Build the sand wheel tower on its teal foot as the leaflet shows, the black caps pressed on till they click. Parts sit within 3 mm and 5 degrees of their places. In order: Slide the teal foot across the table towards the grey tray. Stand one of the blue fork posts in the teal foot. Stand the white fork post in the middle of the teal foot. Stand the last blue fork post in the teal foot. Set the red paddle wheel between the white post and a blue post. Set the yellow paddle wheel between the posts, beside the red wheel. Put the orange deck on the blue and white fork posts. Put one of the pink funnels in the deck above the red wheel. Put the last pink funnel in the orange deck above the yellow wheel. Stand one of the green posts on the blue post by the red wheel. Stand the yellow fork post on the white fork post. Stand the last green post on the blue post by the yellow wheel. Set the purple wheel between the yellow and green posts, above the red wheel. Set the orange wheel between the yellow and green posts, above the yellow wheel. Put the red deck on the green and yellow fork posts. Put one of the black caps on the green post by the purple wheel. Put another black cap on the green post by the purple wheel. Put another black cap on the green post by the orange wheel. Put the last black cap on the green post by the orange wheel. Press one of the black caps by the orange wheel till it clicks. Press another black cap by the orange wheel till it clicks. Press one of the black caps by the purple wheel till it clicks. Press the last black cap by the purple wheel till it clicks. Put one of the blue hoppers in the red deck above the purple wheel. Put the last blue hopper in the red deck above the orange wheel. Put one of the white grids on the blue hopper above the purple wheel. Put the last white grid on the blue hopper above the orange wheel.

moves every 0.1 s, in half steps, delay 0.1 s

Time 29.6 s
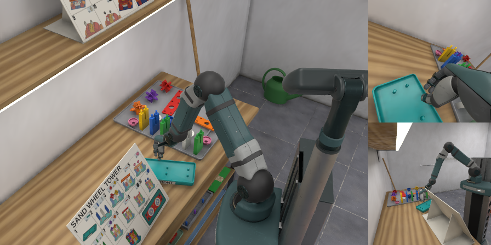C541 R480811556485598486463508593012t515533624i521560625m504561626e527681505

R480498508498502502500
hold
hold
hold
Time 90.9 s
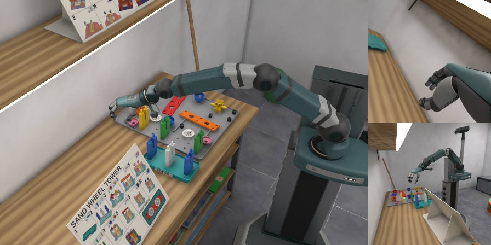C541 R449749544466594506406466506033t515523624i521570626m504570625e578688532

B435497540
B440498535
B447498530
B454499527
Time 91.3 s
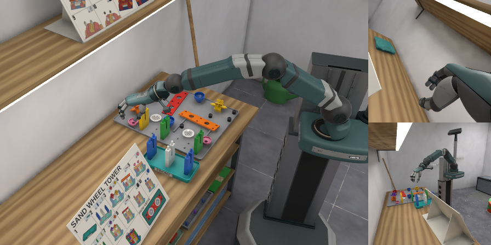C541 R458749547466594501406466494033t515523624i521570626m504570625e589688553

R500500498 B463499522
B472499516
R498500500 B483499511
B493500504
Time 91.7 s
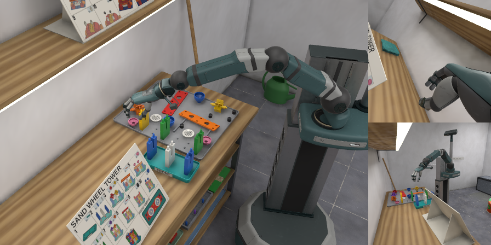C541 R462749549466594500407466490033t515523624i521570626m504570625e592688562

B499500495
B501500485
B500500472
R502500504 B500500460
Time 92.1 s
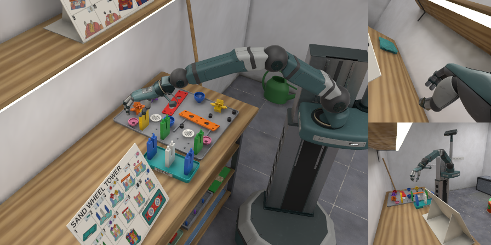C541 R460749558466594501406466494033t515523624i521570626m504570625e591688565

R500500504 B500500449
R500500502 B500500439
B500500432
R500500502 B500500426
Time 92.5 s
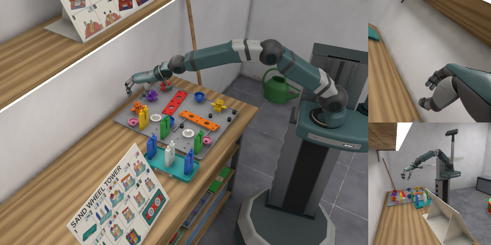C541 R459749594467594507406466510033t515523624i521570626m504570625e589688578

B500500423
B500500421
R500500500498500501500 B500500421
B500500423
